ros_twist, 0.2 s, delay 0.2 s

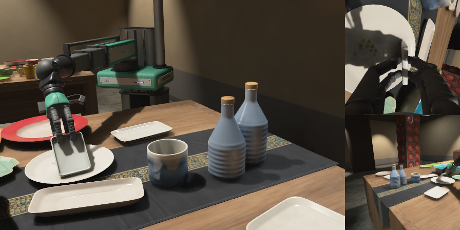R 860 225 841, 44 51 -74, 48 56 68, 0, tips 18 -6 145, 18 8 146, -18 7 146, -18 -6 146. Camera 1540 805 1173, -90 -32 -30, -33 94 -3

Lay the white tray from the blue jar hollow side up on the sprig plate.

twist: {linear: {x: -0.024, y: -0.024, z: -0.031}, angular: {x: -0.13, y: 0.13, z: -0.04}}
gripper: {position: 0.000}
thumb: {thumb_x: 0.000, thumb_y: -0.066, thumb_z: 0.030}
index: {index_x: 0.000, index_y: 0.096, index_z: 0.045}
middle: {middle_x: 0.000, middle_y: 0.096, middle_z: 0.045}
ring: {ring_x: 0.000, ring_y: -0.096, ring_z: 0.045}
